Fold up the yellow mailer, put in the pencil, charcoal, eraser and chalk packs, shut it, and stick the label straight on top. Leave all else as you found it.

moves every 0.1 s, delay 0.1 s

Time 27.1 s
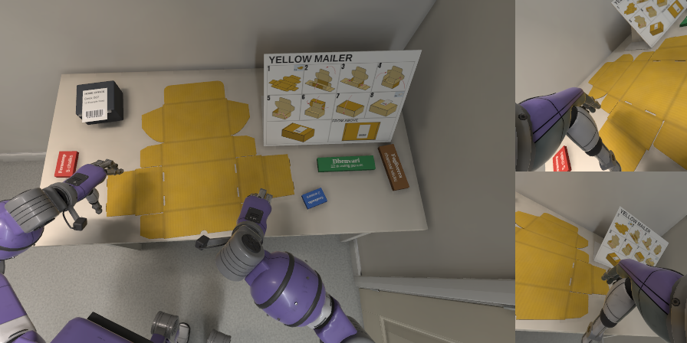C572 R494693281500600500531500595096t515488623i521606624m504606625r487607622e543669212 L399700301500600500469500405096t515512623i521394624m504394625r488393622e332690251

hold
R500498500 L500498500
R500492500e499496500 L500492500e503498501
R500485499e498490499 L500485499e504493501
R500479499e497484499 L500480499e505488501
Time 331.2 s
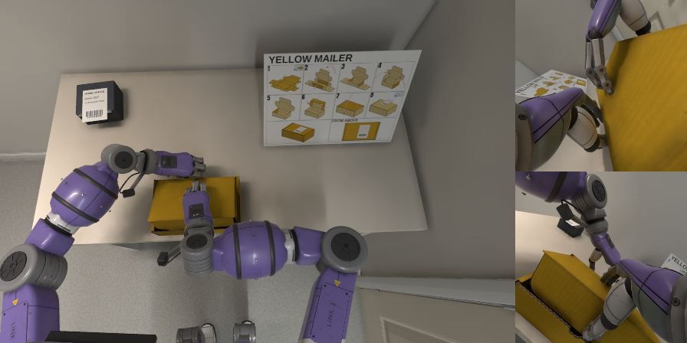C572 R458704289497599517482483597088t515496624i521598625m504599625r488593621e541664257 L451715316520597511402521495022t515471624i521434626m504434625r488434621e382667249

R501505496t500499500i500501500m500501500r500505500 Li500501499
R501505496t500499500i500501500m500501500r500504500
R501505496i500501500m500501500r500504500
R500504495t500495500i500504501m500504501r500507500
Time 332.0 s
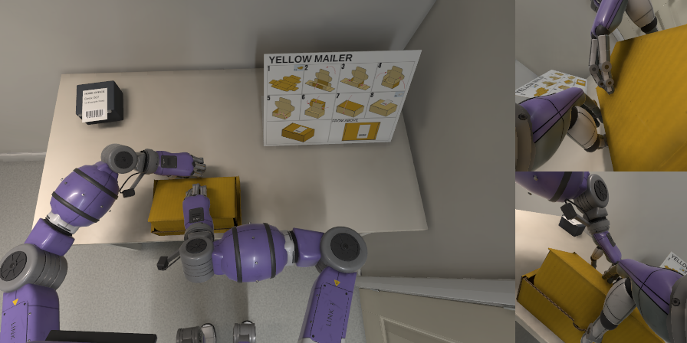C572 R458705286498599515482485597096t515488623i521609623m503609625r488606621e539664257 L451715316520597511402521495022t515472624i521435625m504434625r488434621e382667249

R497490489488500495500i500496501 L485486506
R499472481492500497500i501495501m501496501 L471473510500499500500
R500470470496500499500t500501500i500497501e495483506 L465470504499494500500e476482493
R502480462i500501500e495483505 L465473494497488501500
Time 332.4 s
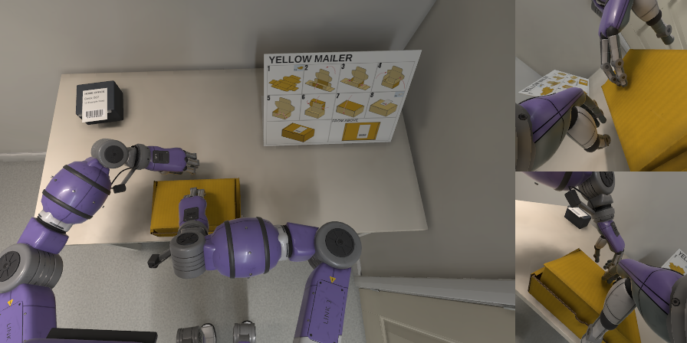C572 R458698280503600502482499598096t515487623i521603624m504607626r488607621e536659260 L443707319520597511402521494022t515472624i521435625m504434625r488434621e377662248

R502497469i500502500e497486504 L464477487496484501500
R501511482i500502500e498497501 L465478484496483501500
R501519489e499507499 L464480483496483501500
R500520491 L466479484496483501500
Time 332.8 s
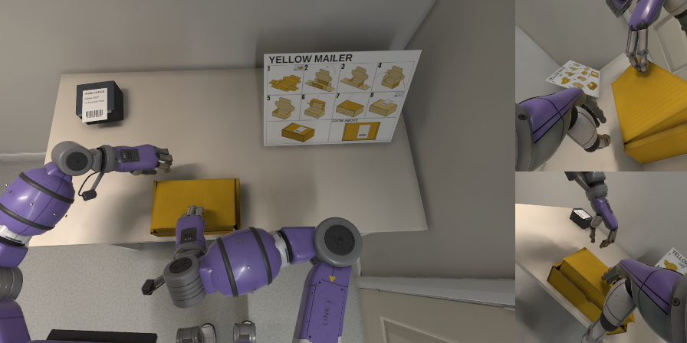C572 R458699268503600501482500598096t515488623i521606624m504606626r488607621e535657260 L427697313515598510406518470022t515472624i521435625m504434625r488434621e361655237

R500520493 L466480483495483501500
R500518495m500498500 L468480484496484501500
R500514497 L481489490497491500500
R500512498m500496500 L493496497499497500500
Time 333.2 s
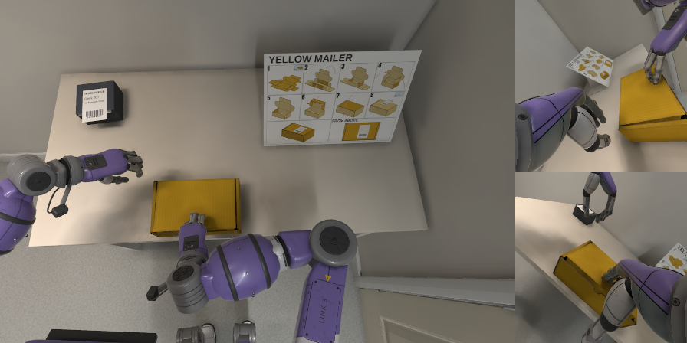C572 R458706266503600501482500598096t515488623i521606624m504609625r488607621e535662259 L413689307512599508416514447022t515472624i521435625m504434625r488434621e351651227

hold
Rm500496501
R501502499
Rm500496501
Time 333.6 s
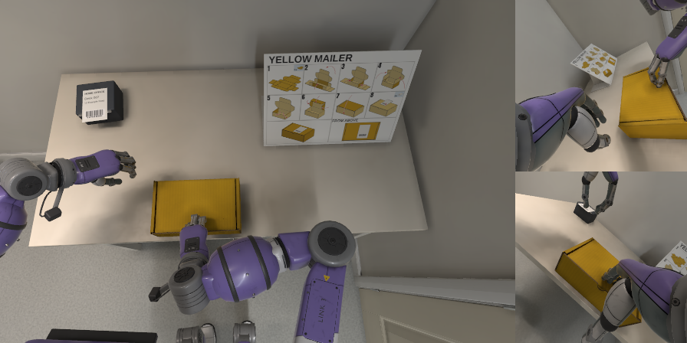C572 R458708266503600502482499598096t515488623i521606624m504608625r488607621e535663259 L413689306512599508417514447022t515472624i521435625m504434625r488434621e351650227

hold
R500502500m500495501
hold
Rm500495502
Rm500494502
R501498501
R501483507
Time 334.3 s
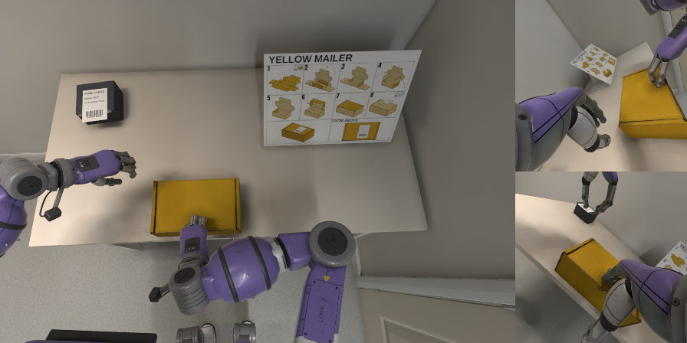C572 R458708266503600502482499598096t515488623i521606624m504607625r488607621e535663259 L413689306512599508416514447022t515472624i521435625m504434625r488434621e351650227

R505470515499498500500t500510502i500497501m500495500r500496500e509479501
R516472522499493500500t500515502i500491501m500494499r500490500e529475494
R529483525499488501500t500517501i500489501m500490499r500487500
R536490527499485502500t500513500i500488500m500489499r500487500
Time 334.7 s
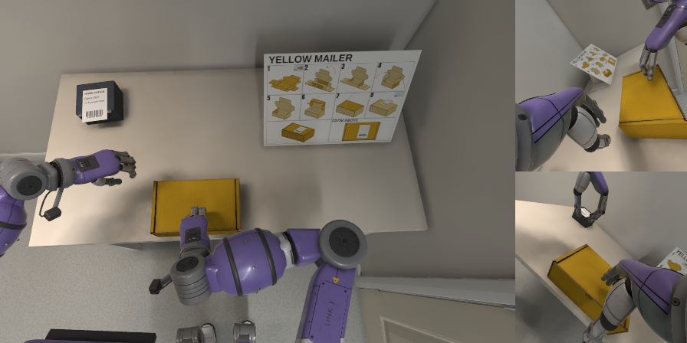C572 R463699273503600500475500597085t515499625i521599626m504598626r488600621e546655256 L413689306512599508416514447022t515472624i521435625m504434625r488434621e351651227

R538493527500484501500t500511500i500489500m500488500r500487500
R538494527500484501500t500513500i500488500m500488500r500487500
R538494527500484501500t500515500i500488500m500488500r500488500
R539494527500484502500t500512500i500489500m500488500r500488500
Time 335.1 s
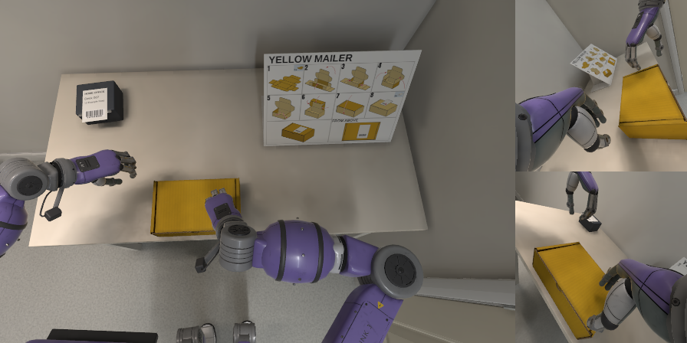C572 R479695284502600500453500588054t515515624i521584626m504583625r488583621e566652242 L413689306512599508416514447022t515472624i521435625m504434625r488434621e351651227

R535495524500486502500t500509500i500488500m500488500r500488500
R521497515500492501500t500509500i500488500m500488500r500488500
R507499505t500508500i500487500m500489500r500489500
Rt500504499i500497499m500499500r500495500
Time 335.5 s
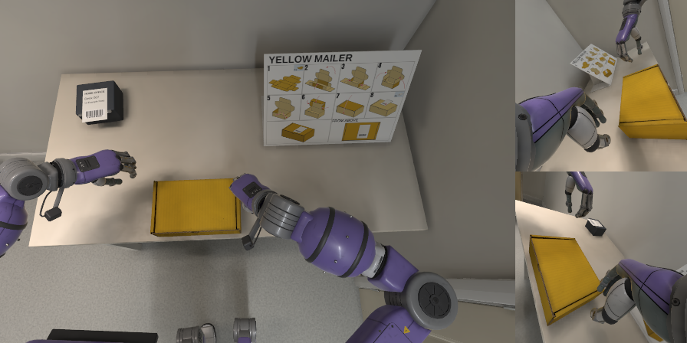C572 R491693292499600500439499579026t515528625i521569626m504568625r488568621e572650236 L413689306512599508416514447022t515472624i521435625m504434625r488434621e351651227

Rt501515495i500491497m500496498r500496500
Rt500500499i500498500m500499500 B501499500
Rt501510497i500492499m500495499 B509496499
Rt502516494i499488497m500493498 B522490497
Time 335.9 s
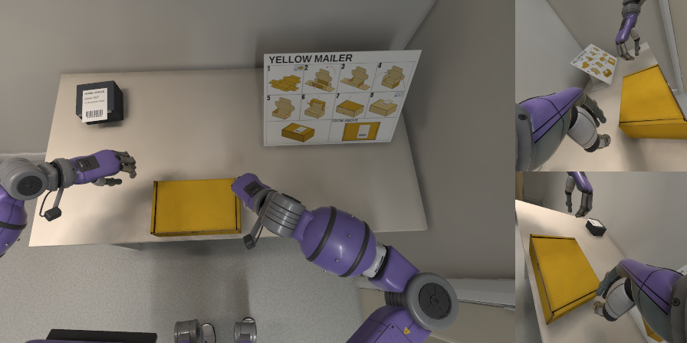C572 R491693292500600500439499579012t516536622i521562625m504564625r488563622e572650237 L413689307512599508416514447022t515472624i521435625m504434625r488434621e352651229

Rt499495502i500501501m500499501 B535484496
Rt499497502i500501501m500500501 L502502504499500500500 B546479495
Rt499487504i501506502m500503502 B552477494
B553476494
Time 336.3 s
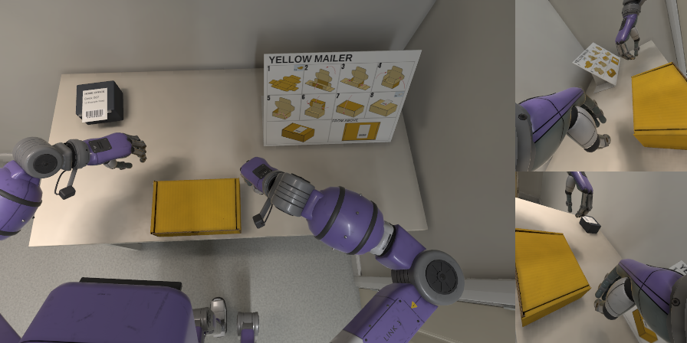C572 R499693308500600500440499580007t515537623i521559625m504561625r488563621e580650254 L421689324512599508416514448022t515472624i521435625m504434625r488434621e360651249

B548478495
B539482496
B527487496
B514494498
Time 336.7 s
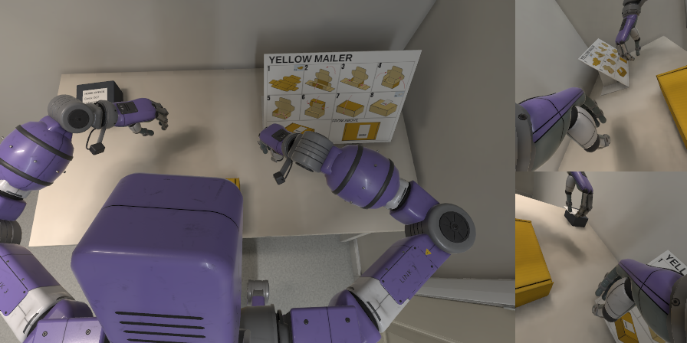C572 R509694329499600500442500581016t515531624i521562625m504562626r488563621e589650270 L432689345512599507415514449022t515472624i521435625m504434625r488434621e368650268

hold
hold
hold
hold
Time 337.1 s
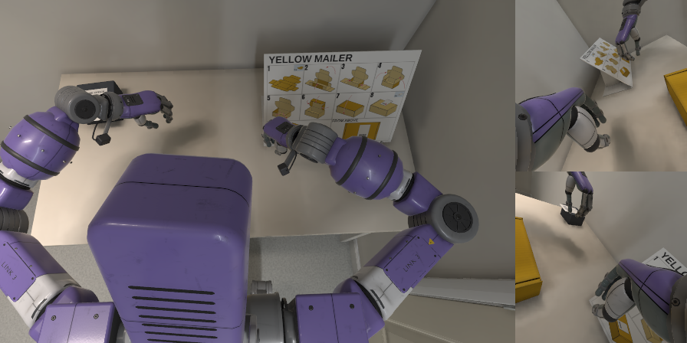C572 R510693329500600500442499581016t515531624i521562625m504562626r488563621e589650271 L432688346512599507415514449022t515472624i521435625m504434625r488434621e368650269

hold
hold
hold
hold
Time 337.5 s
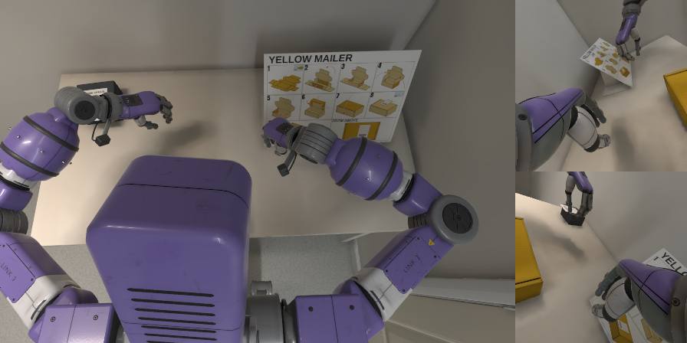C572 R510693330500600500442500581016t515531624i521562625m504562626r488563621e589650271 L432689346512599507415514449022t515472624i521435625m504434625r488434621e368650269

L501501501501500499500
L504502503502500498500
L506502505503499496500
L509503508505498493500e501513499
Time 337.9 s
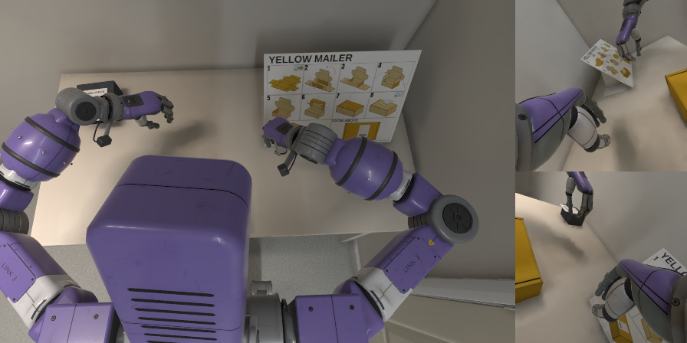C572 R510693330500600500442500581016t515531624i521562625m504562626r488563621e589650271 L434689347515598510416518449022t515472624i521435625m504434625r488434621e368652269

L510505509507497491500e501518498
L511506511509496489500e501522496
L509504513510495488500e501524493
L507505514511493486500e501527491
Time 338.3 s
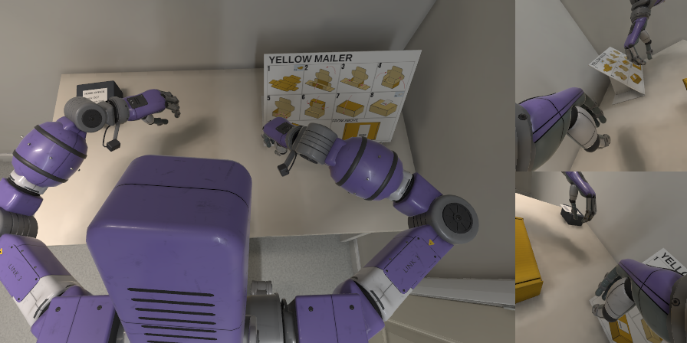C572 R510693330500600500442499581016t515531624i521562625m504562626r488563621e589650271 L439691353529593522423537448022t515472624i521435625m504434625r488434621e369661267

L502505515512491486500e501528489
L497505515513489485500e501530486
L490504515513486485500e501530482
L482505513513483486500e501530479
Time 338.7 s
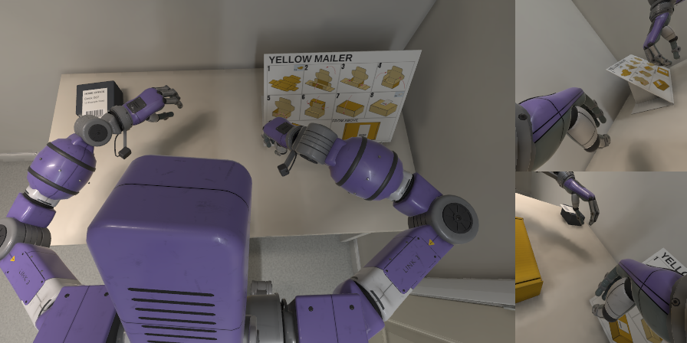C572 R510693330500600500442499581016t515531624i521562625m504562626r488563621e589650271 L438692360542579544442561446022t515472624i521435625m504434625r488434621e369673262

L473507511513481487500e501530476
L464508508513480489500e502529473
L458509504512478491500
L451511500511477493500e501522470
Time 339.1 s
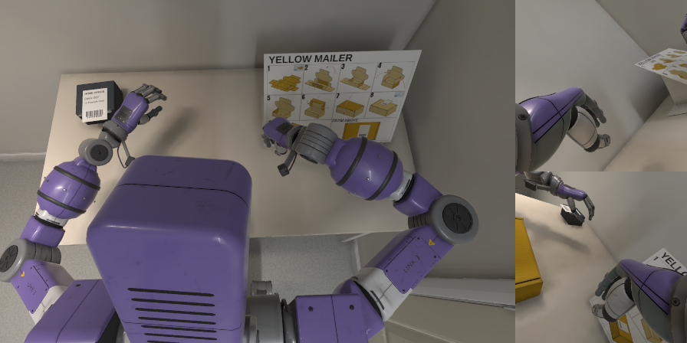C572 R510693330500600500442499581016t515531624i521562625m504562626r488563621e589650271 L424695365538562569470578445022t515472624i521435625m504434625r488434621e369684251

L447511495511477494500e503523469
L445513490509476496500e503519469
L447511487508478498500e501513472
L447512484506479499500e501510473
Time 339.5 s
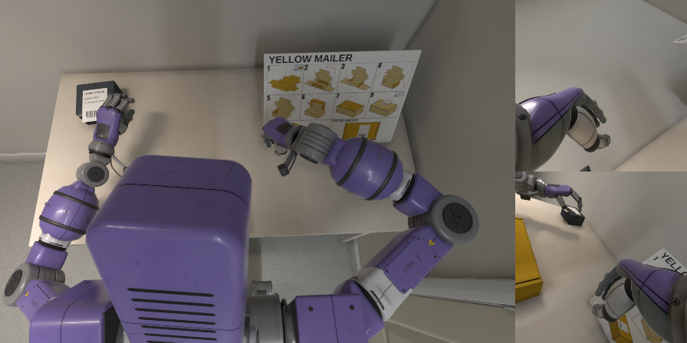C572 R510693330499600500442499581016t515531624i521562625m504562626r488563621e589650271 L399699361515550586494587451022t515472624i521435625m504434625r488434621e370692238

L454509482505481500500e501508476
L459508482505483501500e501506479
L467506484504486502500e501504483
L474504487502489501500e501502487
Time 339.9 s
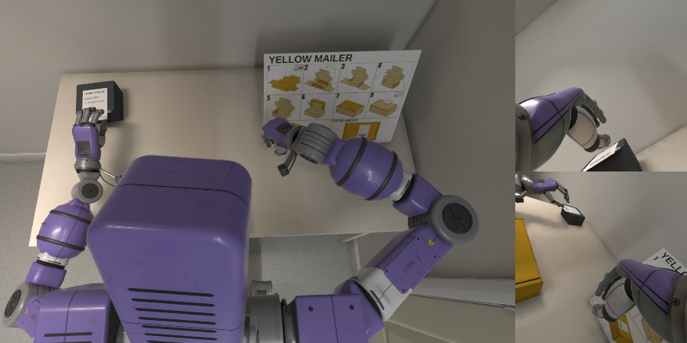C572 R510693330500600500442499581016t515531624i521562625m504562626r488563621e589650271 L381702354492543590504590457022t515472624i521435625m504434625r488434621e370694228

L484503491501493501500e501502492
L491502495e501502496
Le501501499
hold
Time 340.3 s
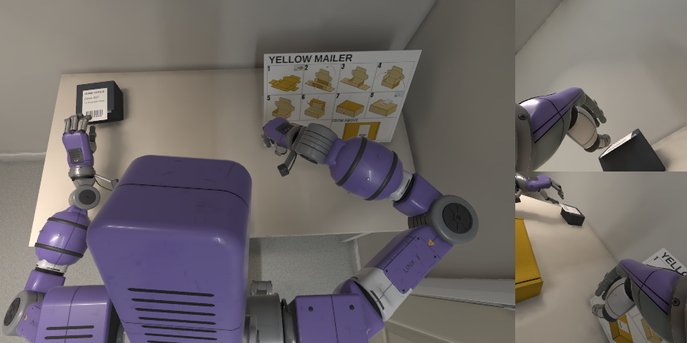C572 R510693330500600500442499581016t515531624i521562625m504562626r488563621e589650271 L376703352487542590506591458022t515472624i521435625m504434625r488434621e370694226

hold
hold
L500516504500499500500
L500530508
L500527513
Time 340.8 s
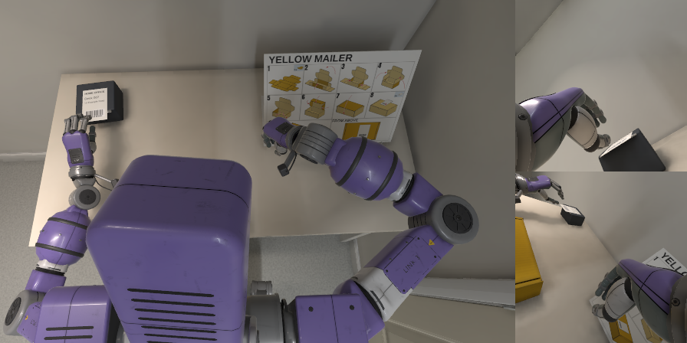C572 R510693330500600500442499581016t515531624i521562625m504562626r488563621e589650271 L376707353486543589506591458022t515472624i521435625m504434625r488434621e373697228

L498513517
L497505517
L497502515500500499500
L498500509
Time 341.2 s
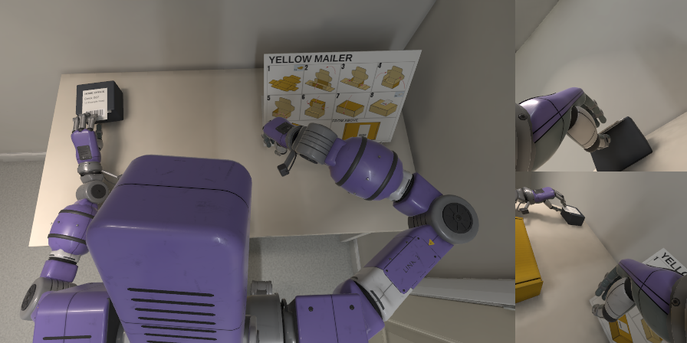C572 R510693330500600500442500581016t515531624i521562625m504562626r488563621e589650271 L375713359486542590506591458022t515472624i521435625m504434625r488434621e375699235

hold
hold
L500500500t500498500i500502500m500502500r500502500
Lt500496500i500504500m500505500r500505500
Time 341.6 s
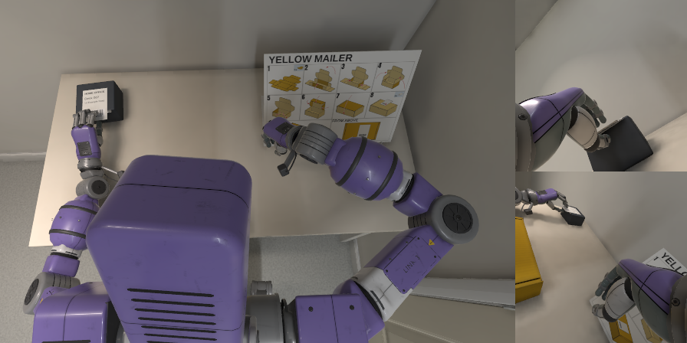C572 R510693330500600500442499581016t515531624i521562625m504562626r488563621e589650271 L374712361486542590507591458021t515471624i521435625m504435625r488435621e376699236

hold
Lt500496500i500504500m500505500r500505500
Lt500497500i500504500m500505500r500505500
Lt500497500i500504500m500505500r500505500
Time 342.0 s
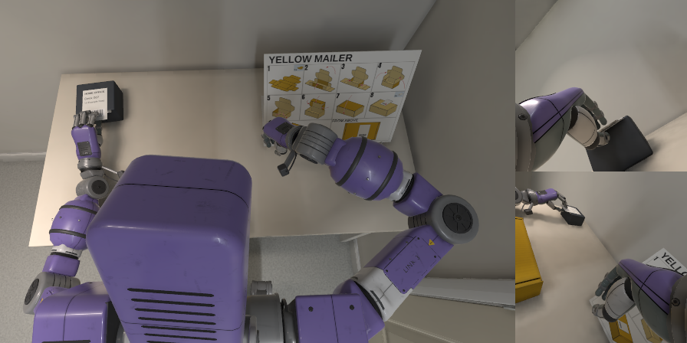C572 R510693330500600500442500581016t515531624i521562625m504562626r488563621e589650271 L374712361486542590507591458011t515467624i521440625m504441625r488441622e376699236

Lt500497500i500504500m500505500r500505500
Lt500496500i500504500m500505500r500505500
Lt500496500i500505500m500505500r500505500
Lt500496500i500505500m500499500
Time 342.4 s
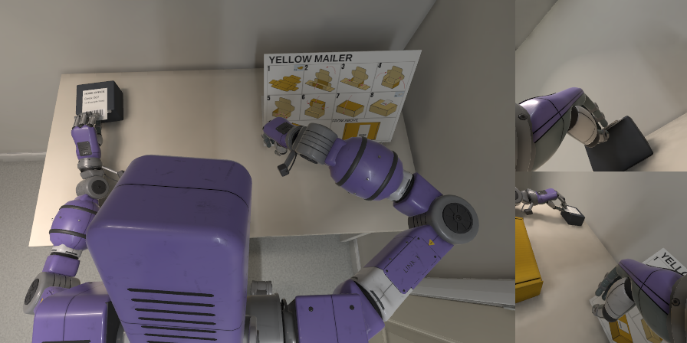C572 R510693330500600500442499581016t515531624i521562625m504562626r488563621e589650271 L374712361486542590507591458002t515462624i521445625m504446626r488447622e376699236

Lt500496500i500505500m500499499
Lt501494498i499504498m500504498
Lt502483493i499510495m501508497r500504498
Lt504472486i498517491m501511496r501505497
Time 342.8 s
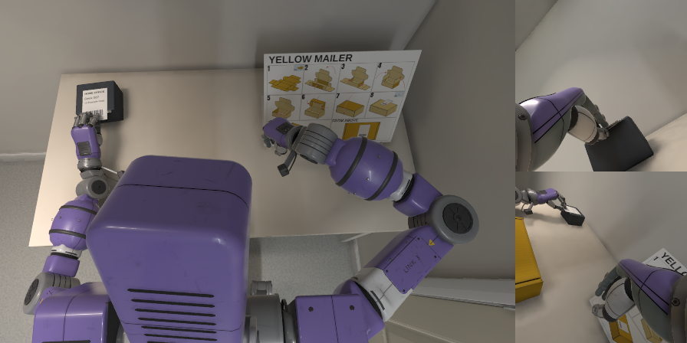C572 R510693330500600500442499581016t515531624i521562625m504562626r488563621e589650271 L374712361486542590507591459000t515460624i521447625m504447625r487448622e376699236

Lt504470484i498518491m501511495r501506497
L501501500500500500500r501505498
L501493502t503471485r501504498
L500484505501500500500
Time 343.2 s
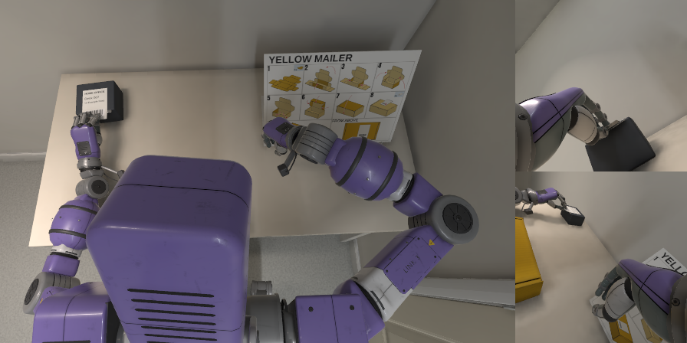C572 R510693330500600500442500581016t515531624i521562625m504562626r488563621e589650271 L374711361486541590507591459000t516459623i525449625m504448625r488449621e376699236

L500477506502500500500i495516492r501504498
L500475506503500500500
L499475507503500500500e496494506
L499476507504500501500t505474486i499518491m501511494e496494506
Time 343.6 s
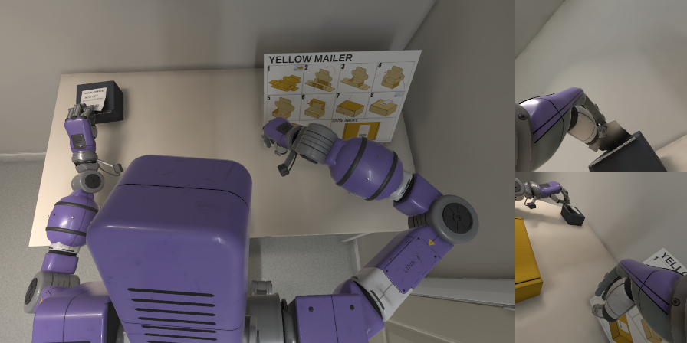C572 R510693330500600500442500581016t515531624i521562625m504562626r488563621e589650271 L374701364486538591507592462000t515457623i520448625m504448625r489453619e375697237

L499473504504500501500
L500470499504500500500
L501466491504500501500
L502465486503500501500
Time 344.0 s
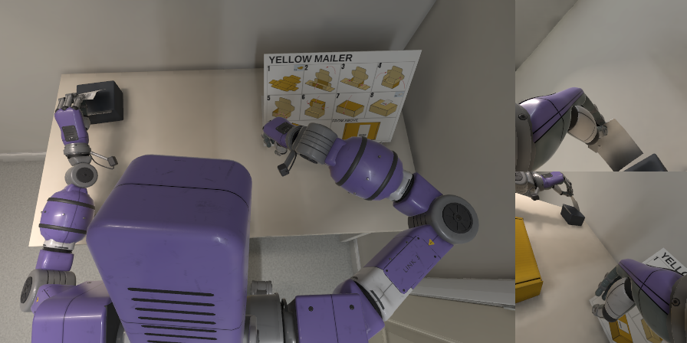C572 R510693330500600500442500581016t515531624i521562625m504562626r488563621e589650271 L374688364485533593505595468000t515457623i519448625m505448625r489453619e373696237

L502476489
L501491496501500500500
hold
hold
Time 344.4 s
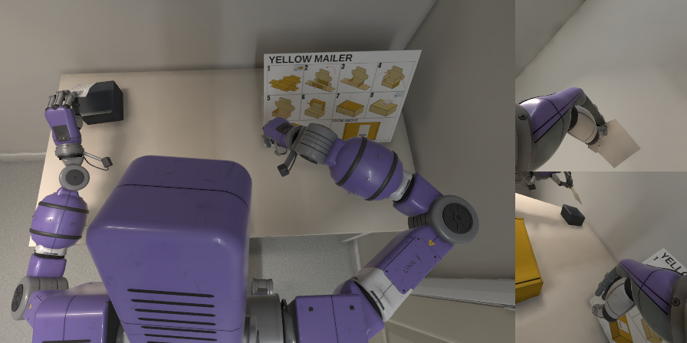C572 R510693330500600500442500581016t515531624i521562625m504562626r488563621e589650271 L375681361485531594505595469000t515457623i519448625m505448625r489453619e372695235

B499500500
B492498500
Lt504475487 B479493501
B465488502
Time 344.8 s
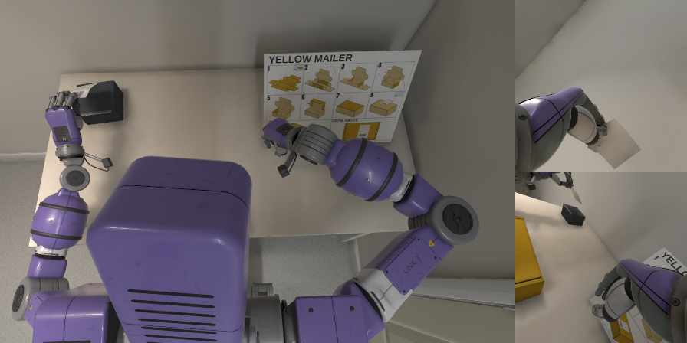C572 R511694327500600500442500581016t515531624i521562625m504562626r488563621e590650267 L375682358485531594505595469000t515457623i519448625m505448625r489453619e373695231

B454484503
B447481503
B445481503
B449483502
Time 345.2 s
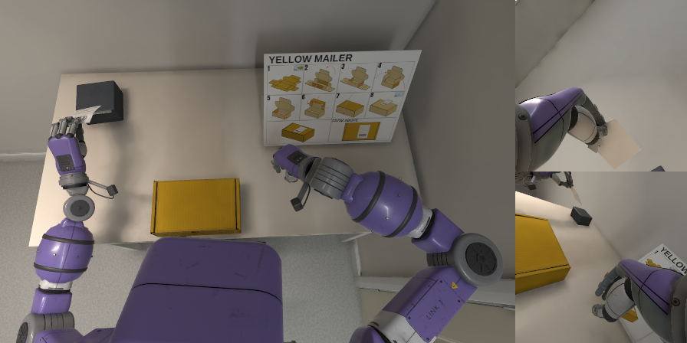C572 R518693305500600500441499581016t515531624i521562625m504562626r488563621e598650247 L383681335484531594505595470000t515457623i519448625m505448625r489453619e381695209

B456485502
Lt503475487m500512493 B467489502
B481494501
hold
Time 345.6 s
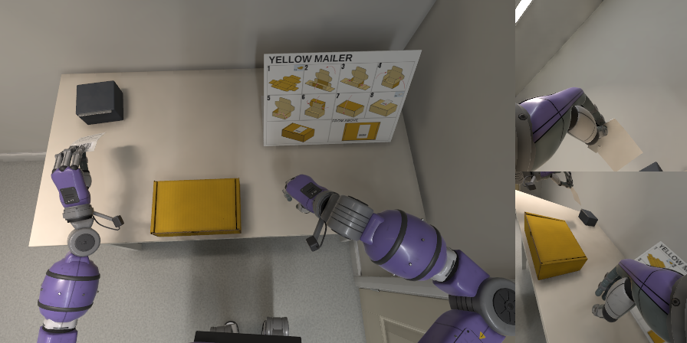C572 R524693290499600501441499580016t515531624i521562625m504562626r488563621e603650233 L388681319484530594505595470000t515458623i519448625m508448625r489453619e386695193

Lm497513492
hold
hold
Lt505474487m501510494r499499500
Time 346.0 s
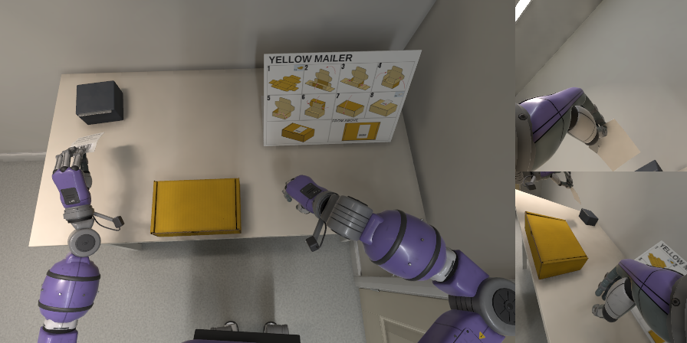C572 R523694291500600500441500580016t515531624i521562625m504562626r488563621e603650233 L387681320484531594506595470000t514458623i519448625m502449624r489453619e386695194

Lm502509495
hold
hold
hold
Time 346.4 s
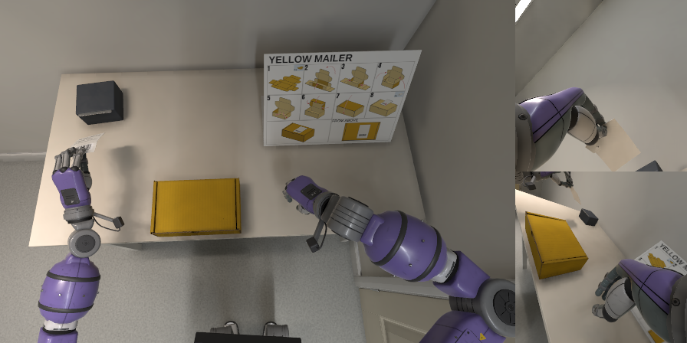C572 R523693291500600500441500580016t515531624i521562625m504562626r488563621e603650233 L387681320484531594506595470000t514457623i519448625m503449625r488452619e386695194

R484501504501493500500 L519501491500501500500
R468502509501487499500 L538503483
R461502511501484499500 L547504480500502500500
R461501511501484499500 L547504481500502500500
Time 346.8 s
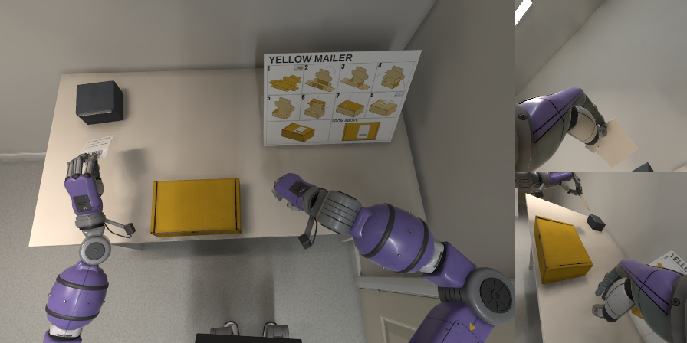C572 R512694294500600501429499570016t515531624i521562625m504562626r488563621e595652241 L400682314485531594505595470000t514457623i519448625m503449625r488452619e387696190

R463501510502485499500 L545503481500502500500t504475488
R461502510502484499500e470501523 L547504480500502500500
R462502510502484499500e468499522 L546503480500502500500
R463501511502484499500e467501520 L546503480500503500500
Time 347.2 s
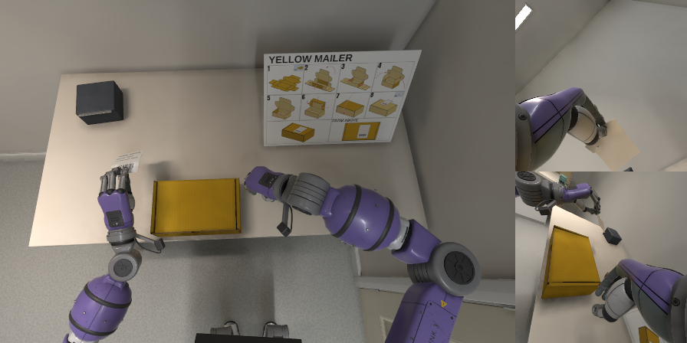C572 R496695298502600504414500552016t515531624i521562625m504562626r488563621e583652251 L420684305487531594504595469000t514458623i519448625m503449625r488452619e391701187

R462501511501484500500e464503519 L546503480
R462502511501484500500e463502517 L546503480500502500500
R462502510502485499500 L546504480500502500500
R464501510502485499500 L547504480500503500500
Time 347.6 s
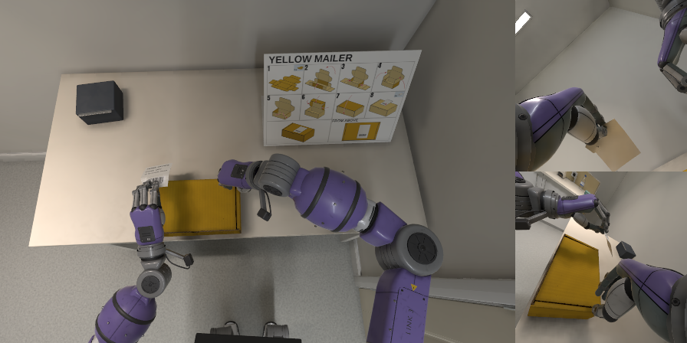C572 R480696303502600506405500530016t515531624i521562625m504562626r488563621e567653259 L440685297490531595504595469000t514458623i519448625m503449625r488452619e399708185

R477501506501491500500 L547503480
L542502482500502500500
L528501488
hold
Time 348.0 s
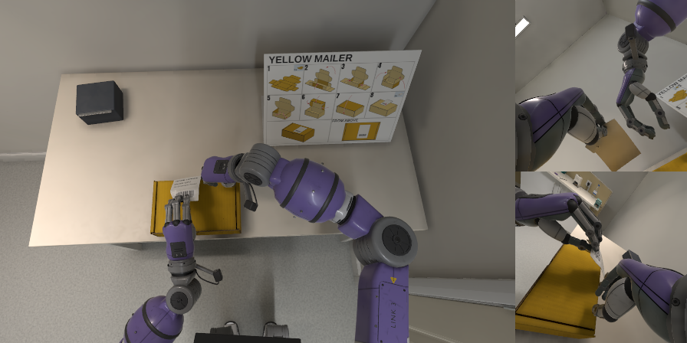C572 R474696305502600506403500522016t515531624i521562625m504562626r488563621e560654261 L457686289492531595503595469000t514458623i519448625m503449625r488452619e409714184

hold
L499501501
hold
hold
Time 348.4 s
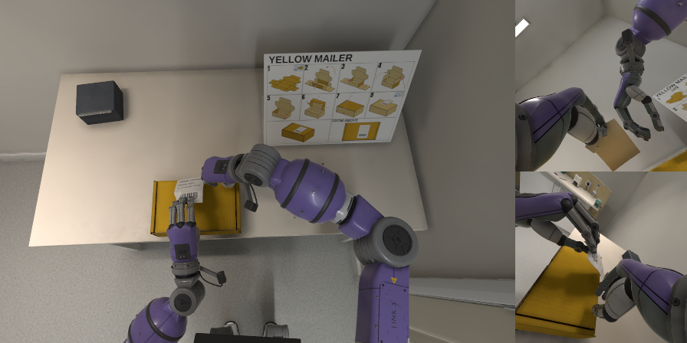C572 R474696305502600507403500523016t515531624i521562625m504562626r488563621e560654260 L457686289493531595503595469000t514458623i519448625m503449625r488452619e409714184

hold
R500499501
hold
hold
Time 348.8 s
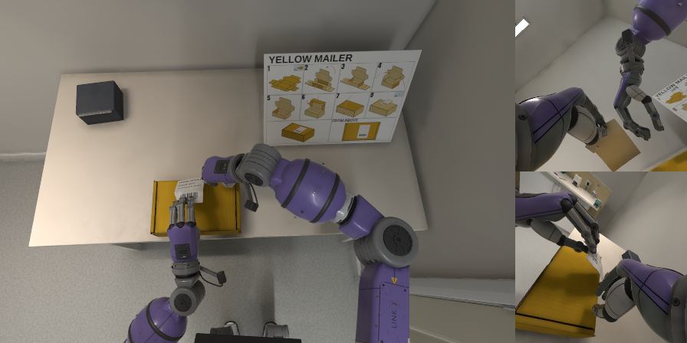C572 R474696305502600507403500523016t515531624i521562625m504562626r488563621e560654261 L457686289493531595503595469000t514458623i519448625m503449625r488452619e409714184

Lt503476488i500519491m502510494
hold
L500502499500502501500
L501506496500505503500i498515492
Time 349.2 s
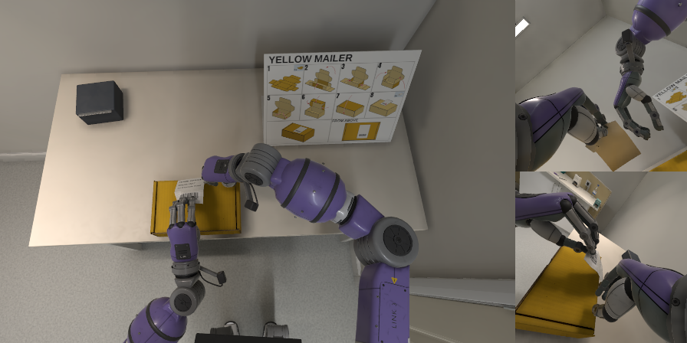C572 R474696305502600507403500523016t515531624i521562625m504562626r488563621e560654261 L457686289494531595502595469000t514458623i522449625m503449625r488452619e408713184

L502510494500506504500
L502511493500507504500
L501509494499506503500i499517492m502511494
hold
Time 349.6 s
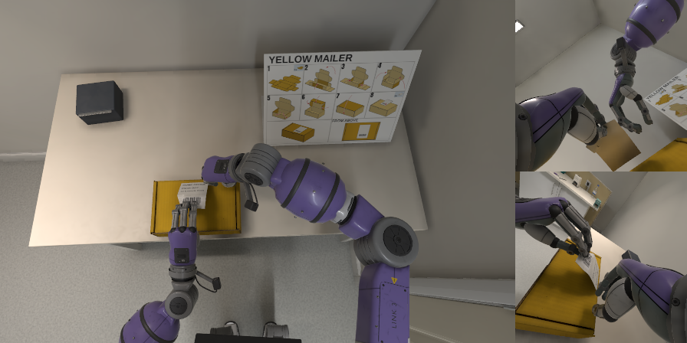C572 R474696305501600507403500523016t515531624i521562625m504562626r488563621e560654261 L458691286501531595494595469000t514457623i520448625m504448625r488452619e402710181

Li499518492m501513493
Lt503476489m499515491
hold
L500502501500499500500i497515493m502510494
